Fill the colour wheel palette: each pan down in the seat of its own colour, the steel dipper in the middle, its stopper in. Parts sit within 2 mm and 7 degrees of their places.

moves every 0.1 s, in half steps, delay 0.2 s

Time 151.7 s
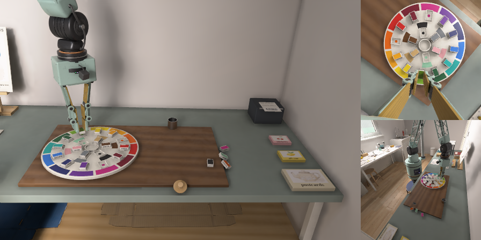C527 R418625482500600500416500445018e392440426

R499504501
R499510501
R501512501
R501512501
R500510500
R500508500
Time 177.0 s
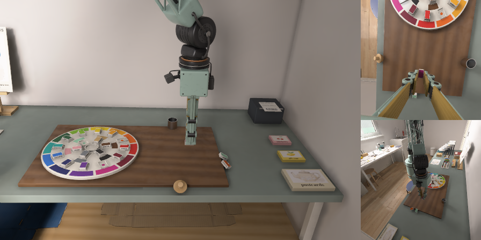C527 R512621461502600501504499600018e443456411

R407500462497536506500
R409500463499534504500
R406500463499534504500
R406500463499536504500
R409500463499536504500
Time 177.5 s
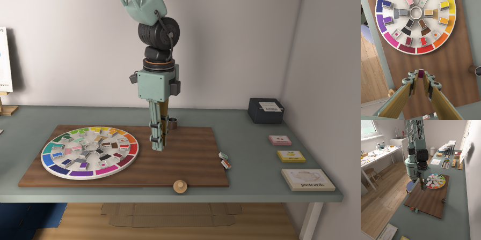C527 R489622452502600501533499594018e430445406

R409500463499534504500
R409500463499534504500
R416502465499536504500
R426506469499534504500
R441510476499532504500
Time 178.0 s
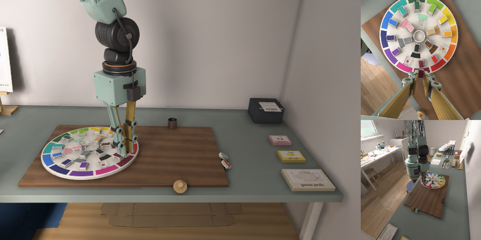C527 R461622441502600501565498576018e416436401

R455512482499528504500
R470512490499520504500
R483512494500514503500
R492508497
hold
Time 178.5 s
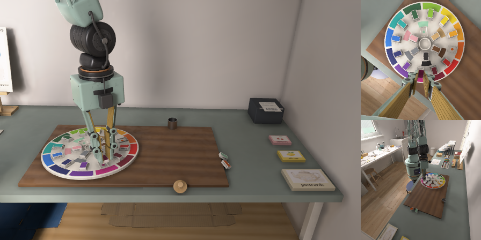C527 R448624436501600500582499557018e410433400

R500502500
hold
hold
hold
R500504500
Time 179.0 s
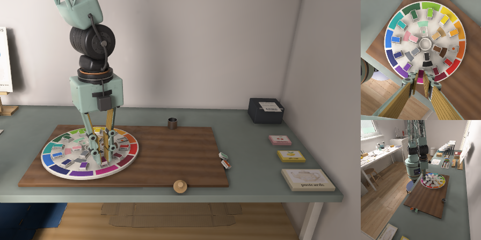C527 R448625436500600500583500555018e411434401

R500508500
R501510501
R501510501
R500508500
R500506500
R500504500
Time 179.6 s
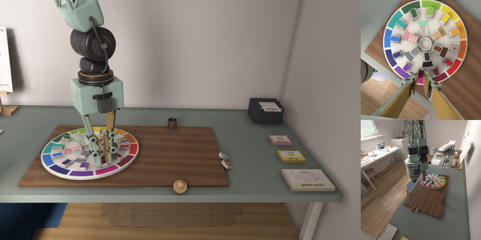C527 R448627436500600500583500555018e413435402

hold
hold
R500500500
hold
hold
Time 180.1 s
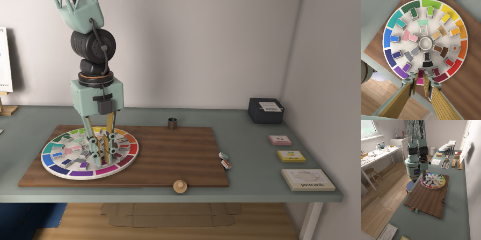C527 R448628436500600500583500555018e413435402

hold
R500500500500500500510
R500500500500500500508
hold
hold
R500496500
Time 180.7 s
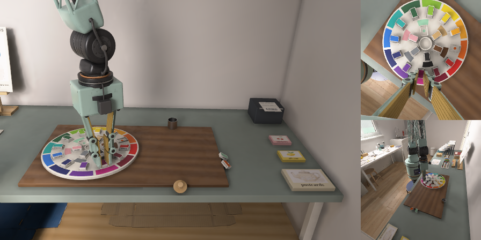C527 R448628436500600500583500555019e413435402

R500484500
R500472500
R500468500
R507474502499494504500
R525482506498484510500
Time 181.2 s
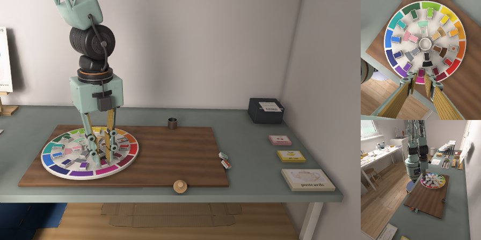C527 R448625436500600500583499555026e411434400

R551490512500476514500
R575496520501474516500
R593500524501474516500
R603500526503474514500
R607502525504474513500
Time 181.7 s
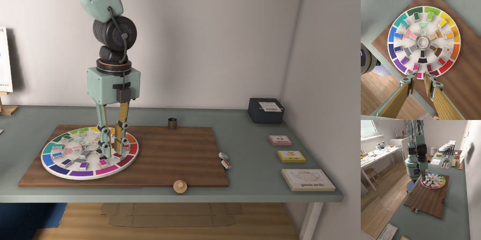C527 R458620438492600500573507567026e417435398

R607502525505474511500
R607502525505474511500
R607502525505474511500
R607504527507474510500
R607504527507474510500
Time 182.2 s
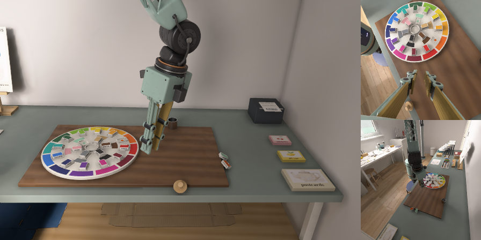C527 R486619445477597499553514584026e439449403

R606502526508476511500
R606504526510476513500
R608504526511476512500
R607504525511476512500
R601504524511476512500
